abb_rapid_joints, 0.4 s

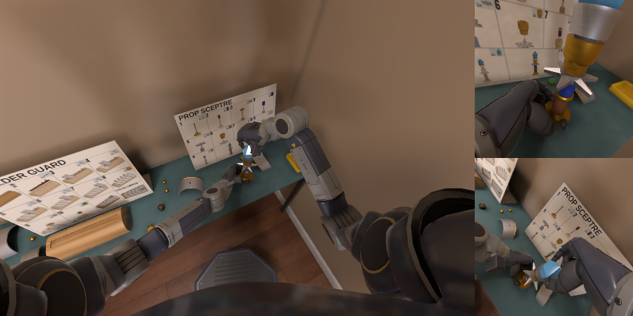R joints 35 27 -51 102 -146 82 164, 476 -92 1021, -1 0 -100, 74 67 0, 22, tips 14 19 124, 15 68 126, 7 44 69, -10 40 60, -21 40 55. L joints 20 18 -78 59 -40 -16 126, 477 -90 815, 15 -71 -69, -98 -19 -1, 29, tips 21 -16 125, 17 -76 125, 6 -45 63, -10 -43 56, -22 -42 51. Torso joints 725. Base. Camera 98 -7 1573, 53 -7 -84, -12 -99 0
T_ROB_R: MoveAbsJ [35.0,26.8,-51.2,102.1,-145.5,82.3,164.2], vmax, fine, tool0;
T_ROB_R: g_MoveTo 22.5;
T_ROB_R: Set_thumb [13.9,18.5,124.3];
T_ROB_R: Set_index [15.4,67.7,125.6];
T_ROB_R: Set_middle [6.7,44.3,68.7];
T_ROB_R: Set_ring [-9.8,40.1,60.5];
T_ROB_R: Set_little [-20.9,40.0,54.9];
T_ROB_L: MoveAbsJ [20.3,17.6,-78.1,59.3,-39.7,-15.8,126.1], vmax, fine, tool0;
T_ROB_L: g_MoveTo 29.3;
T_ROB_L: Set_thumb [21.5,-15.9,124.6];
T_ROB_L: Set_index [17.5,-75.8,125.1];
T_ROB_L: Set_middle [6.3,-44.7,62.6];
T_ROB_L: Set_ring [-10.4,-43.1,55.8];
T_ROB_L: Set_little [-22.0,-41.8,51.1];
Set_torso [725.2];
Set_base [0.0,0.0,0.0];

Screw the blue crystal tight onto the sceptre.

T_ROB_R: MoveAbsJ [19.6,19.5,-34.3,105.4,-161.4,84.6,172.4], vmax, fine, tool0;
T_ROB_R: g_MoveTo 7.5;
T_ROB_R: Set_thumb [16.4,33.5,121.7];
T_ROB_R: Set_index [17.6,51.6,120.6];
T_ROB_R: Set_middle [6.7,44.4,64.8];
T_ROB_R: Set_ring [-9.8,41.0,56.8];
T_ROB_R: Set_little [-21.3,40.8,52.3];
T_ROB_L: MoveAbsJ [17.8,18.0,-77.0,57.1,-39.8,-16.2,127.4], vmax, fine, tool0;
T_ROB_L: g_MoveTo 14.4;
T_ROB_L: Set_thumb [16.1,-31.6,122.4];
T_ROB_L: Set_index [16.2,-65.3,123.9];
T_ROB_L: Set_ring [-10.6,-43.4,55.6];
T_ROB_L: Set_little [-21.4,-41.1,51.2];
Set_torso [724.1];
